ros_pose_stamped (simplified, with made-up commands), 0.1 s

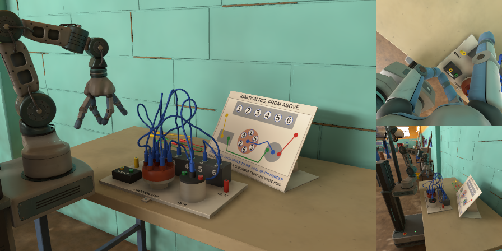R 329 79 195, -1 -1 -100, 9 -100 1, 0, tips 0 -8 157, 114 0 147, 0 8 157, -111 0 148. Base. Camera -454 -994 529, 73 62 -27, 64 -77 -2
pose: {position: {x: 0.3291, y: 0.0795, z: 0.1955}, orientation: {x: 0.999, y: 0.044, z: -0.007, w: 0.006}}
gripper: {position: 0.0000}
thumb: {thumb_x: 0.0000, thumb_y: -0.0081, thumb_z: 0.1566}
index: {index_x: 0.1139, index_y: 0.0000, index_z: 0.1467}
middle: {middle_x: 0.0000, middle_y: 0.0077, middle_z: 0.1566}
ring: {ring_x: -0.1113, ring_y: 0.0000, ring_z: 0.1480}
base: {forward: 0.0000, left: 0.0000, turn_left: 0.000}

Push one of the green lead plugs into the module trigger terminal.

pose: {position: {x: 0.3732, y: 0.1291, z: 0.1884}, orientation: {x: 0.981, y: 0.195, z: 0.000, w: 0.001}}
gripper: {position: 0.0003}
thumb: {thumb_x: 0.0000, thumb_y: -0.0058, thumb_z: 0.1553}
index: {index_x: 0.1169, index_y: 0.0000, index_z: 0.1447}
middle: {middle_x: 0.0000, middle_y: 0.0044, middle_z: 0.1548}
base: {forward: 0.0001, left: 0.0000, turn_left: 0.000}
